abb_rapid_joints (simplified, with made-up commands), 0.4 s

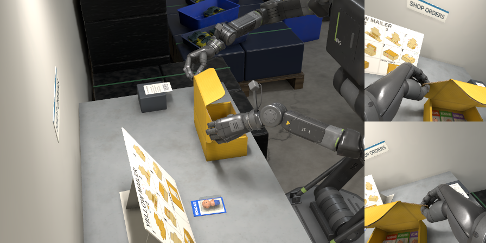R joints 45 56 -54 101 51 -30 84, 567 -200 195, 27 77 -58, 94 -33 0, 0, tips 16 43 121, 21 56 124, 4 58 124, -13 57 121, -28 57 109. L joints 44 48 -52 103 39 -37 93, 568 141 195, 27 -77 -58, -94 -33 -1, 0, tips 16 -44 122, 21 -56 124, 5 -59 125, -12 -58 122, -27 -57 109. Torso joints 350. Base. Camera 842 1338 1085, -11 -81 -58, -98 17 -5
T_ROB_R: MoveAbsJ [45.1,56.5,-53.6,100.8,50.7,-29.6,84.5], v10, fine, tool0;
T_ROB_R: g_MoveTo 0.0;
T_ROB_R: Set_thumb [15.7,43.2,121.4];
T_ROB_R: Set_index [21.0,55.6,124.0];
T_ROB_R: Set_middle [3.9,58.2,124.2];
T_ROB_R: Set_ring [-13.0,57.2,121.1];
T_ROB_R: Set_little [-27.9,56.8,109.1];
T_ROB_L: MoveAbsJ [44.4,48.3,-52.3,103.0,38.6,-36.6,92.7], v10, fine, tool0;
T_ROB_L: g_MoveTo 0.0;
T_ROB_L: Set_thumb [16.1,-44.1,121.5];
T_ROB_L: Set_index [20.8,-56.4,124.2];
T_ROB_L: Set_middle [4.6,-58.6,124.6];
T_ROB_L: Set_ring [-12.4,-58.4,121.8];
T_ROB_L: Set_little [-27.0,-57.0,109.2];
Set_torso [350.0];
Set_base [0.0,0.0,0.0];

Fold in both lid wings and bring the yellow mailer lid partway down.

T_ROB_R: MoveAbsJ [28.9,48.7,-39.8,116.4,14.1,-51.9,115.4], v200, fine, tool0;
T_ROB_R: Set_thumb [17.6,57.4,115.6];
T_ROB_R: Set_index [20.4,47.4,121.0];
T_ROB_R: Set_middle [3.8,52.4,122.5];
T_ROB_R: Set_ring [-12.0,56.2,121.1];
T_ROB_R: Set_little [-27.9,56.4,109.1];
T_ROB_L: MoveAbsJ [32.1,39.5,-44.4,116.4,7.2,-59.6,116.8], v150, fine, tool0;
T_ROB_L: Set_thumb [17.0,-58.1,115.5];
T_ROB_L: Set_index [20.3,-48.1,121.1];
T_ROB_L: Set_middle [4.6,-52.6,122.6];
T_ROB_L: Set_ring [-12.0,-54.7,121.1];
T_ROB_L: Set_little [-27.1,-56.9,109.2];
Set_base [0.1,0.0,0.0];
